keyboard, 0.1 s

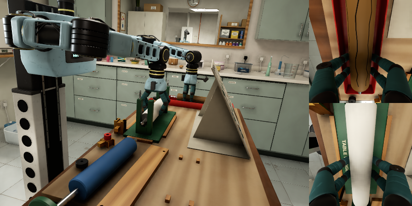R 16 263 807, 0 100 0, 96 0 -27, 42, tips 19 -28 130, 19 30 131, -19 30 131, -19 -28 131. L 205 281 1100, 0 100 0, -27 0 -96, 42, tips 18 29 130, 19 -30 131, -19 -30 131, -19 29 131. Base. Camera 340, 2 28 96, 100 -6 0

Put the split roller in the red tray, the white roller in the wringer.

R> f1 x14 thumb 0 -14 5 index 0 23 12 middle 0 23 13 ring 0 -22 12 L> x14 thumb 0 14 5 index 0 -23 12 middle 0 -23 13 ring 0 21 11
